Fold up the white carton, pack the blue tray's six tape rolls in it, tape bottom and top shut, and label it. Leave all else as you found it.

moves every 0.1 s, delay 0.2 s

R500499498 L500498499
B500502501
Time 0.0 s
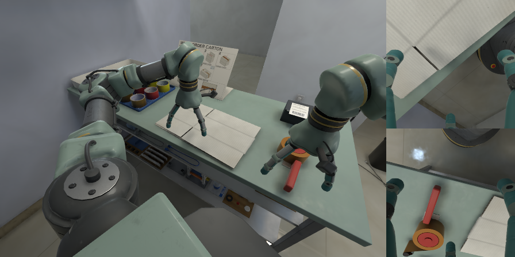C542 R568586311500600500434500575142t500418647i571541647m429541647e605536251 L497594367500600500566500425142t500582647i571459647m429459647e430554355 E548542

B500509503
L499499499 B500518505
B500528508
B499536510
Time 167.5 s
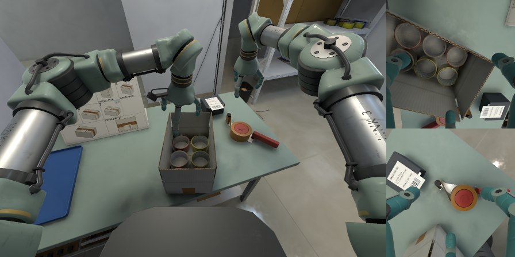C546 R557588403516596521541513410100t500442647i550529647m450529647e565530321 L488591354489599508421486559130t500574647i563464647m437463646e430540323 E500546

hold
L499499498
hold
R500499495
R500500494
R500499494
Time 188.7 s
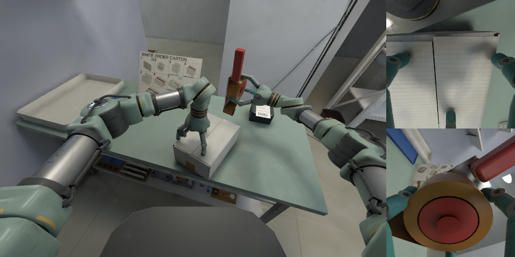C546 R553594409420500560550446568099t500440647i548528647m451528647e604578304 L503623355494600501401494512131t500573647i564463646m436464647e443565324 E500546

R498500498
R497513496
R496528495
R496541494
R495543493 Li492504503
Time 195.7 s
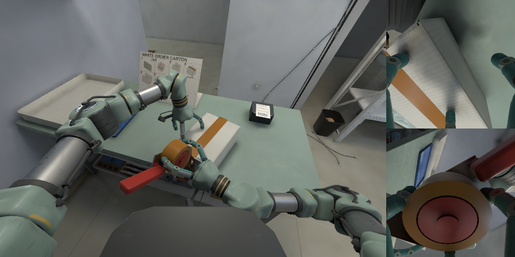C546 R487605322420500560504400506099t500439646i548527647m451527647e605609282 L494626368517598488422520559131t500573647i564463646m437463647e436567324 E500546

R504524506e501508489
R507519509499501501500i459470484m549475483e502507488
R511508515492502506500e506502490 Li497509502
R516499522485502511500e509497493 Lm501502501
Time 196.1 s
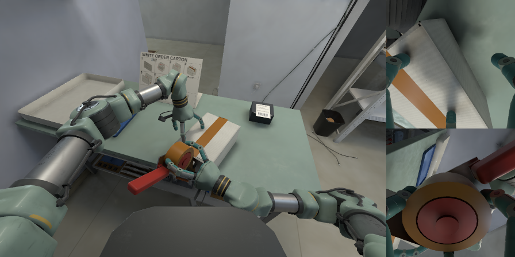C546 R488612323419500559504400506099t500439646i546529647m449525646e605611279 L495626368516598488421520559130t500573647i562463646m435464646e437567325 E500546

R519492526480502514500e510494495
R520490527479501516500e511494496 Lm502502501
R520489526479501516500i459469484m548475483
R517490522483501513500 Li497510502
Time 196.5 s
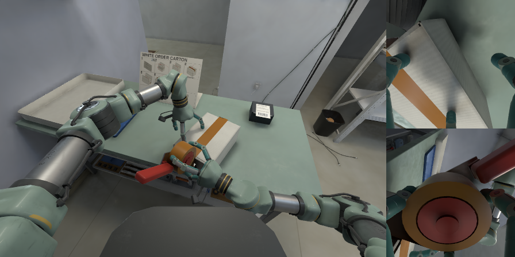C546 R491613328419500559515403521099t500439646i546528647m450526646e607611277 L495626368516598488421520559130t500573647i563463646m436464646e437567324 E500546

R512493516489502508500
Lm502502501
hold
hold
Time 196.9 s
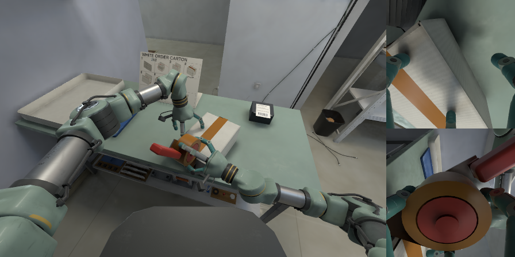C546 R496609333419500558530415542099t500438646i547527647m451526647e610609276 L495626368516598488421520558130t500573647i563463647m436464646e437567324 E500546

Lm503502501
R502499502
R497493487
R492483472501500497500
R496463468497493497500 Li497510502m503502501
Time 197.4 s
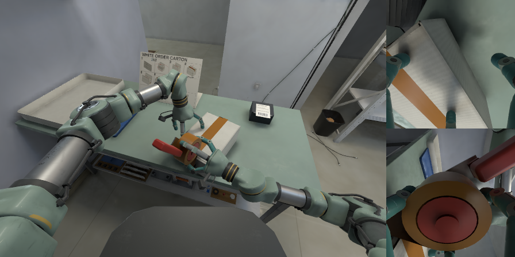C546 R496609334419500559532416544099t500438646i547527647m451526647e610610276 L495626368516598488421520558130t500573647i563463647m436464646e437567325 E500546

R504447474493487495500
R515447486491483492500
R520457492492482490500
R523466496493483489500
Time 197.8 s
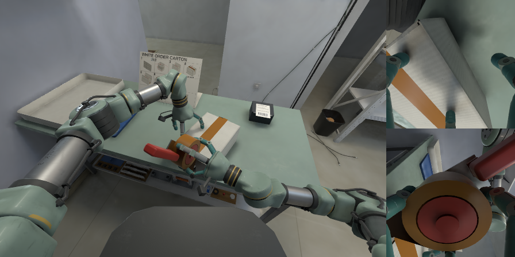C546 R495601326416503555527416547099t500438646i548526647m452527646e613603280 L494626368516598488421520558131t500573647i564463646m437464646e436566324 E500546

R524474498495484489500 Li495510502
R525482500497485488500
R526490502498485487500
R527495504499486486500
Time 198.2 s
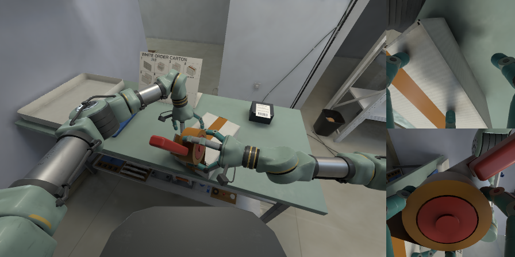C546 R502589323408519535505418557099t500438646i548526647m452527646e625567288 L494626368516598488421520558130t500573647i564464646m437464646e436566324 E500546

R530500507500486484500 Lm502502502
R535506509501486482500e491415501
R540513511502485479500
R544519514502485477500 Li495509502
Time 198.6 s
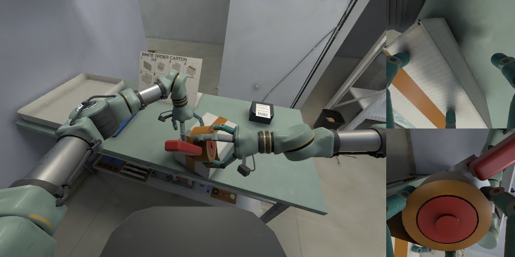C546 R511588323408533520483419557099t500438646i548526647m452527646e626540288 L494626368516598488421520558130t500573647i564464646m437464647e436567324 E500546

R546523516503485476500e481453505 Lm502502501
R548527518504485475500e485473506
R552532521504485473500t500540495i456472484m545473484e490490507 Li494510503
R555537523505486472500e489496510
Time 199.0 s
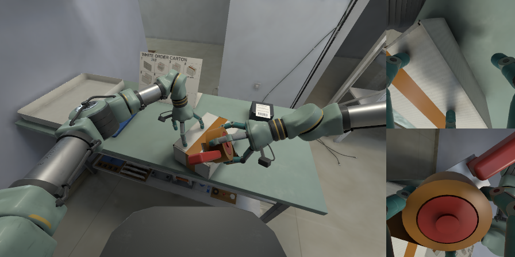C546 R523594326414551508459424550099t500438646i549526647m452527646e622525289 L494626368517598488421520558130t500573647i564464646m437464647e436567324 E500546

R557539527505487471500e488501514
R557539528505487471500e486504517 Li494510502
R557538530505488471500e485506519 Lm501502500
R557538531505489471500e484508520
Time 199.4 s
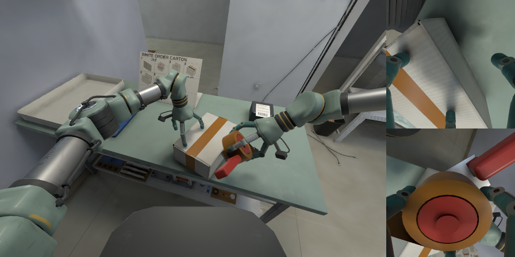C546 R543608334434576498429439536099t500438646i549526647m452527646e619522292 L494626368516598488421520558130t500573647i564464647m437464647e436567324 E500546

R557537532505490472500m544472483e483512522
R556536532505490472500e482514523
R556534533505491472500e481516523
R555534534505491472500e481520523
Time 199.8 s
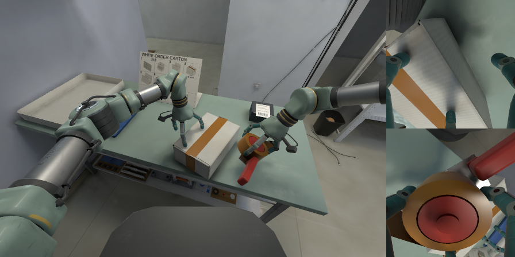C546 R560619342457590496412459524099t500438646i549526647m452527646e616524296 L494626368516598488421520558130t500573647i564464647m437464646e436567324 E500546

R554534533505492473500e484528522 Li493509502
R546535529504493476500e488535519
R532538520e494541514
R517538511501498491500e499544508
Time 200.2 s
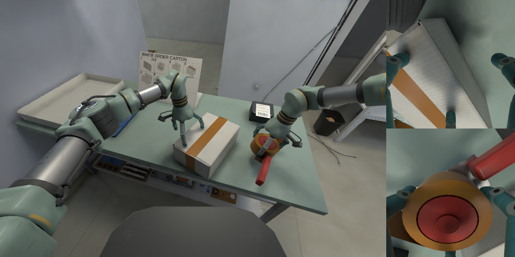C546 R581632354489599499401489512099t500438646i549526647m452527646e610532303 L494626368516598488421520558130t500573647i564464647m436464646e436566324 E500546

R506534504501500496500e500540506
R501527501t500525499i471482494m528481494e502532501 Lm502501502
R499515500t500504500i495497500m505497500 Li493510502
Rt500499500i501500500m499501500
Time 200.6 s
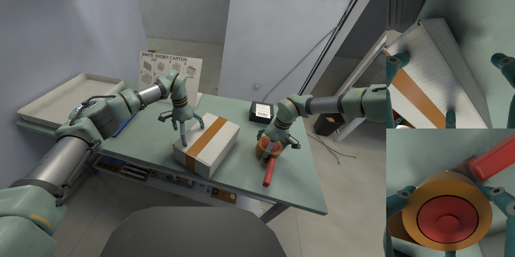C546 R588643358499600499400500509099t500438646i548526647m452527646e610543305 L494626368516598488421520558131t500573647i564463646m437464646e435567324 E500546

Rt500498500i502501500m498501500
Rt500497500i502501500m498501500
Rt500495500i505503500m495503500
Rt500492500i509506500m490506500 Li493510503m503502501
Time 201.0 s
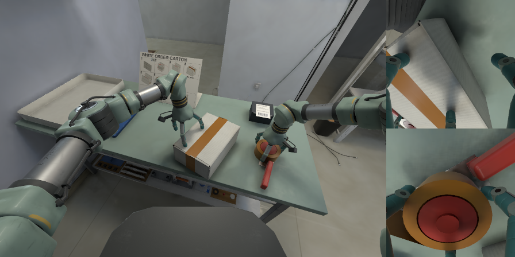C546 R588648358500600500400500509104t500436646i551528647m450529646e611547305 L494626368517598488421520558131t500573647i563463646m436463647e435567324 E500546

Rt500496500m492505500
Rt500499501
hold
Rt500501500 Lm502502500
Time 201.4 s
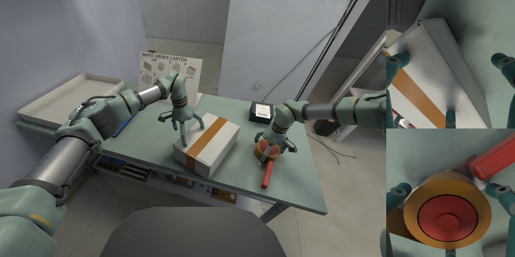C546 R588647358500600500400500509121t500429646i558532647m442534647e611547305 L494626368517598488421520558131t500573647i564463646m437463647e436567324 E500546

Rt500501500
Ri500501499
hold
Lm503502501
Li492511503
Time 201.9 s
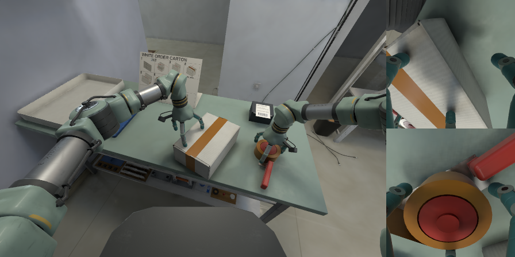C546 R588648358500600500400500509122t500431647i560534646m441534647e611547305 L494626368516598488421520558131t500573647i563463647m436463646e436567324 E500546

hold
Lm503502502
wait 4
R500500500
Li492510502
hold
R500499500 Lm504502501
hold
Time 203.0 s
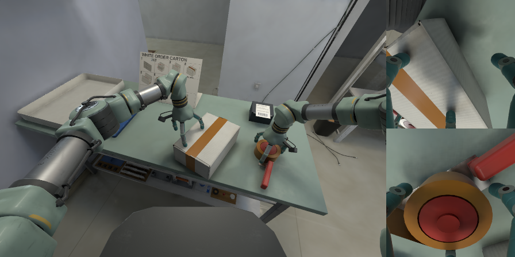C546 R588648358500600500400500509122t500431647i560534646m441534647e611547305 L494626368516598488421520558130t500573647i563463647m436464647e436567324 E500546

hold
R499499500
R499495500 L498505498502502502500t500493500i491507501m508504501
R499484499e503497498 L499493498503505500500t500488500i488507500m511506500
R499472499e507492494 L500484497504509498500
R499463499e511491490 L501480497505514495500t500493500i488507501m512506501
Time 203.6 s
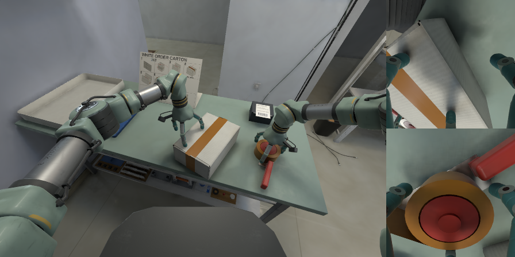C546 R588647358500600500400500509122t500431647i560534646m441534647e611548305 L494626368516598488422520559128t500569647i563463646m436464646e436567324 E500546

R499460499t500507500i493496500m506497500e509489491 L502480496505517492500t500496500i489507500m511506500
R500459499t500512500i489494500m511494500 L502483496505519491500t500497500i489506500m511506500
R500460500t500511500i489494500 L502485496505520490500t500496500i490506500m510506500
R502461503t500507500i489494500m510494500 L502487497505521490500t500493500i489506500m510506500
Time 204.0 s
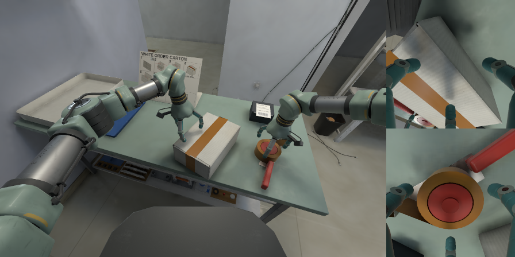C546 R588636358500600500400500509115t500434647i557532646m443533647e614544301 L495620367520597490433521571098t500559647i548472646m452472647e432564323 E500546

R502461504t500504500i489494500m510494500e500487498 L502488497505521489500t500491500i490506500m510506500
R503462505t500504500i489494500m510494500e500489498 L502488497505521489500t500491500i490506500m510506500
R503461504t500506500i489494500m510494500e500489498 L502488497504520489500t500490500i490506500m510506500
R503461504t500508500i490494500m510494500 L502488497504520489500t500488500i490506500m510506500
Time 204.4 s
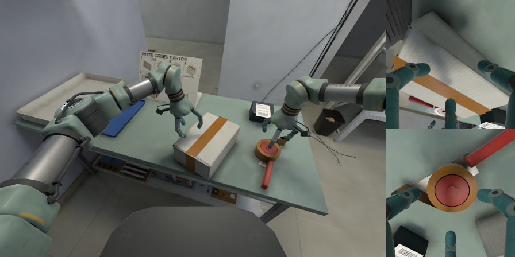C546 R589622359500600500400500509085t500445647i541524646m458525647e616537298 L496616366530595489456524587071t500550647i534480647m465480647e428564322 E500546

R503460504t500509500i490494500m510494500 L502488497504520490500t500488500i490506500m510506500
R503461504t500512500i490494500m510494500 L503488497505521489500t500488500i490506500m510506500
R502466504t500512500i490494500m510494500 L502489497504518491500t500488500i490506500m511506500
R501477502t500512500i496498500m504497500 L501492498503512493500t500488500i489506500m511506500
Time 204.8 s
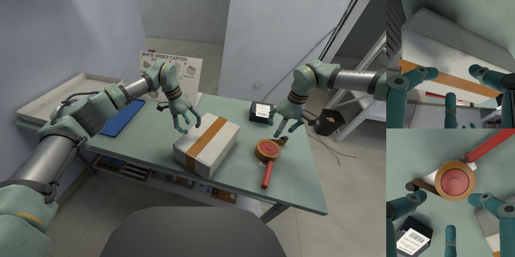C546 R591612361500600500400500509064t500454647i531518646m468519647e616534297 L497613365537592486477524594046t500537647i524486647m475486647e427564322 E500546

Rt500512500i496498500m504497500 Lt500487500i491505500m510506500
Rt500502499i497498499m503498499 Lt500487500i495503500m505503500
R499497499t500511496i483490493m518490493 L499499498500501500500t500490500
Rt500505500i499499500m502499500 Lt500493497i489506495m511506495
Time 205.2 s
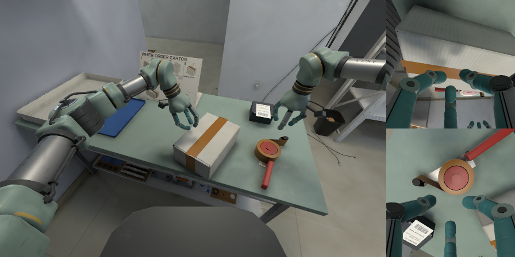C546 R591605362500600500400500509043t500469647i524514646m475514647e616529297 L498611365542589484491522597018t500522647i513493647m487493647e426564322 E500546

Rt500513497i488493495m513493495 Lt500498500i499501500m502501500
Rt500497502i507504503m493504503 Lt500494497i493504496m507504496
Rt500498502 Lt500486494i486508490m514508490
R499499498t500496502 Lt500499501i503498501m497498501
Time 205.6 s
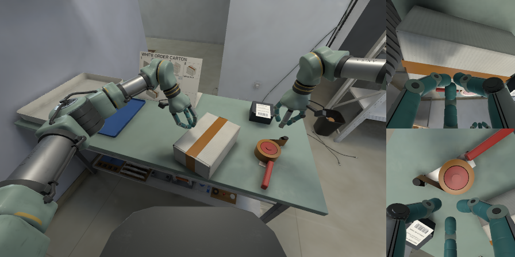C546 R591605362500600500400500509020t500478644i514508643m486508643e616529297 L498611365541590483492522597004t500513646i508496645m493496645e426563322 E500546

Ri504502502
Ri502501501
R499498498
hold
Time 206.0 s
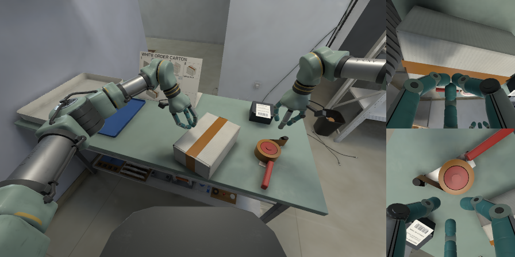C546 R591605362500600500400500509035t500474646i522513647m478513646e616529297 L498611365541590483492522597006t500511646i510495646m491494646e426563322 E500546

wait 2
R497499499500499501500
R495500500501497502500
R491502501502493503500
R487504503503490505500e496502504
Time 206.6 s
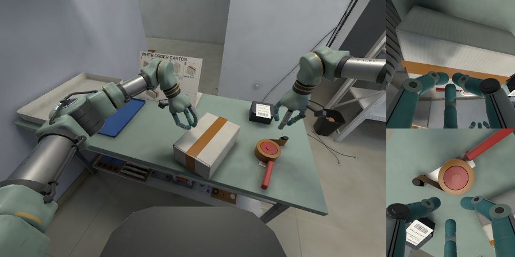C546 R591605362499600500400499508036t500474646i522513647m478513646e616529297 L498611365541590483492522597008t500511647i510494646m490494646e426563322 E500546

R482506505504486507500e496503504
R477507507506484509500e496505505
R473507508508481511500e497507505
R468508509510479512500e498508504
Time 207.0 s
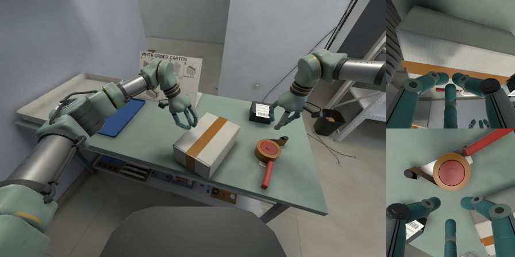C546 R586607364492600504400493495036t500474646i522513647m478513646e616530297 L498611365541590483492522597008t500511647i511494646m490494646e426563322 E500546

R465507510513477514500e498507504
R461507511515476514500e498510505
R459505513518475515500e498511505
R457503515521475515500e498512505
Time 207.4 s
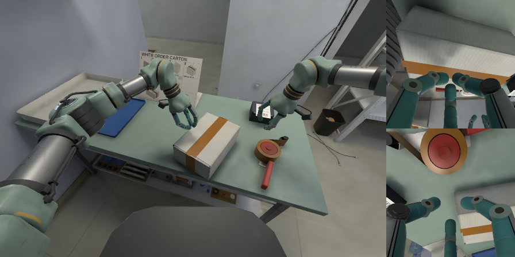C546 R575610368476596512407481469036t500474646i522513647m477513646e616532298 L498611365541590483492522597008t500511647i511494646m490494646e426563322 E500546

R457500517524476516500e498512505
R458497518526478515500e499514504
R460494520529481514500e499514504
R464492522531484512500e499516504
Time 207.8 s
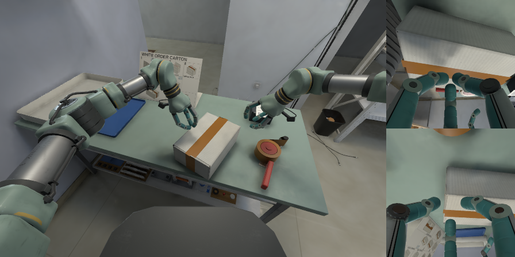C546 R561611374456586525423478440036t500474646i522513647m477513646e616535299 L498611365541590483492522597008t500511647i511494646m490494646e427563322 E500546

R470490523533487509500e499515504
R476489525534491506500e499514503
R484489526535495503500e499517504
R491490526535499500500e499516503
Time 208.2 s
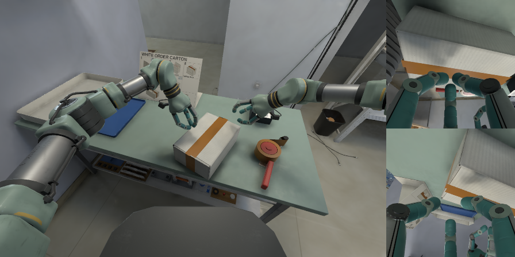C546 R550608382441568543436494423036t500474646i522513647m477513646e616539299 L498611365541590483492522597008t500511647i511494646m490494646e427563322 E500546

R500492525534503496500
R509495524532507491500
R517498522529510487500e499518503
R523502519526512483500e499516502
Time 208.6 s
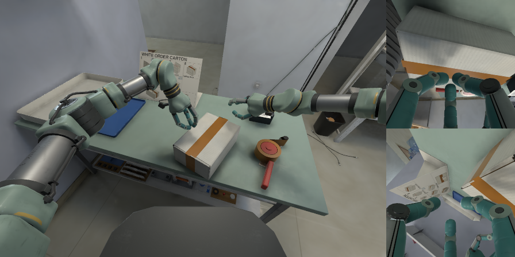C546 R549605391443549566436524427036t500474646i522513647m477513646e616542299 L498611365541590483492522597008t500511647i511494646m490494646e427563322 E500546

R529506515522514480500e500517501
R534510511519515476500e499517502
R537512507515515474500e499516502
R539514502511515472500e499514502
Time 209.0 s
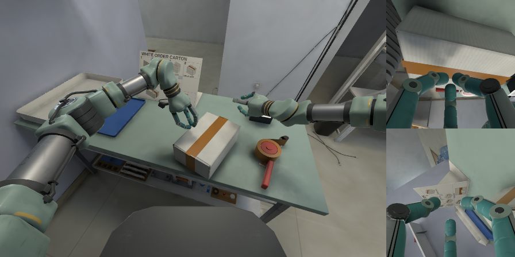C546 R558606398463539584436555446036t500474646i522513647m477513646e616546299 L498610365541590483492522597008t500511647i511494646m490494646e427563322 E500546

R540517497507515471500e498512502
R539518493504514471500e496511504
R538518490501513471500e496510504
R535517487498511472500e496509503
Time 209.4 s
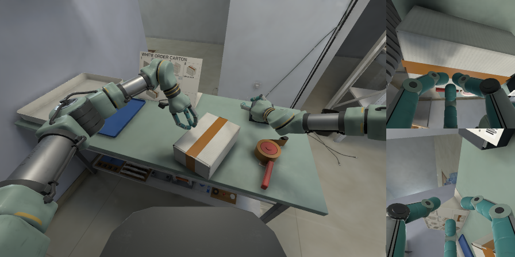C546 R572612398489538592449577462036t500474646i522513647m477513646e617551299 L498611365541590483492522597008t500511647i511494646m490494646e427564322 E500546

R532516485496510474500e497509503
R528513485495509476500e497508502
R525513485495507479500e497508503
R520510486495506482500e497506502
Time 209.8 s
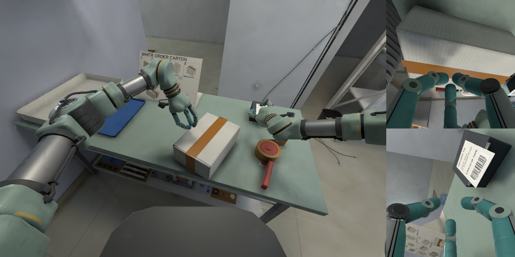C546 R582617395509540591467588465036t500474646i522513647m477513646e617552299 L498611365541590483492522597008t500511647i511494646m490494646e427563322 E500546

R517508488495505485500e497505503
R512505490496504488500
R508503492497502492500
R504501495498501495500
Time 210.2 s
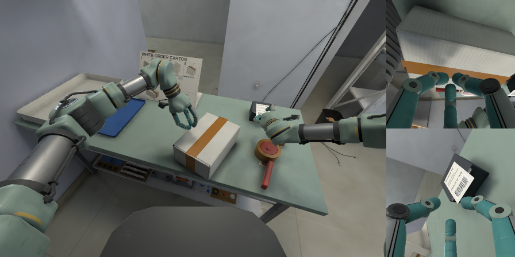C546 R590621391523542588483591461036t500474646i522513647m477513646e617554299 L498611365541590483492522597008t500511647i511494646m490494646e427563322 E500546

L499497499
hold
hold
R500507506e495510504
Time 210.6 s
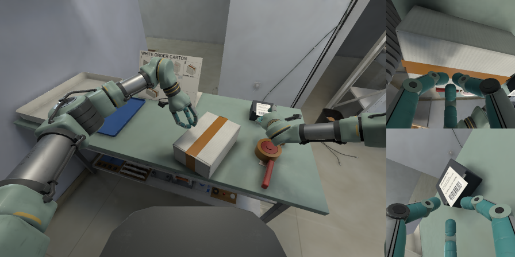C546 R592621389527543586488590459036t500474646i522513647m477513646e617553299 L498610365541590483492522597008t500511647i511494646m490494646e427563322 E500546

R502516512e492520506
R504524518e488526508
R505527520501500500500e483525512
R505525520e481520513
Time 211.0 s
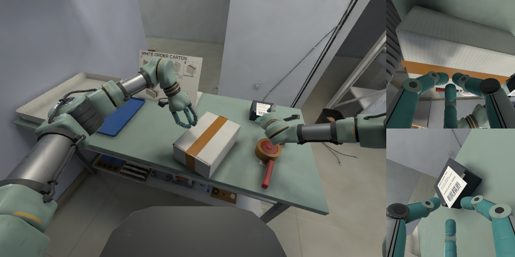C546 R592625393527543586488590459036t500474646i522513647m477513646e615557300 L498609365541590483492522597008t500511647i511494646m490494646e427562322 E500546

R505523519e480519514
R505516519e482515512
R505510519
R505506518
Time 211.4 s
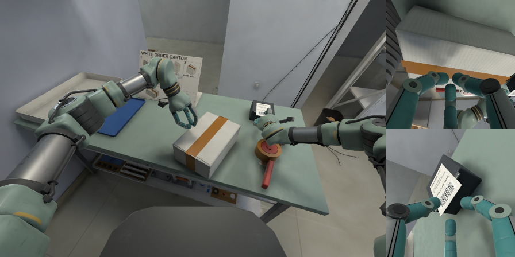C546 R594633400527542587487591460036t500474646i522513647m477513646e610563304 L498610365541590483492522597008t500511647i511494646m490494646e427563322 E500546

R504503517t500504500i496498500m503498500e486511508
R503501512m504498500e490509505
Rt500504500i496497500
Rt500504500i495497500m504498500
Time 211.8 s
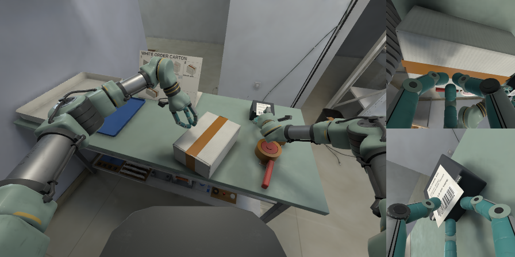C546 R596636406527542587487591460031t500477646i520512647m479512646e607566306 L498610365541590483492522597008t500511647i511494646m490494646e427563322 E500546

Rt500504500m504498500
Rt500504500i495498500m504498500
Rt500504500i495497500m504498500
Rt500504500i495497500m504498500
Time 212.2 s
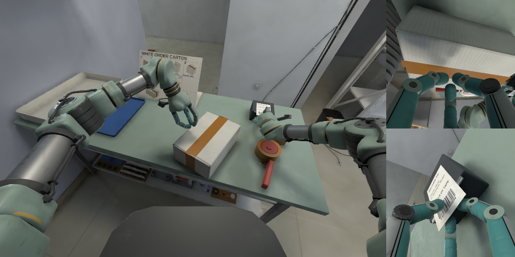C546 R596636406527542587487591460021t500482646i515509647m484509646e606567306 L498610365541590483492522597008t500511647i511494646m490494646e427563322 E500546

Rt500504500i495497500m504498500
Rt500504500i495497500m504498500
Rt500504500i495497500m504497500
Rt500504500i495497499m504497500
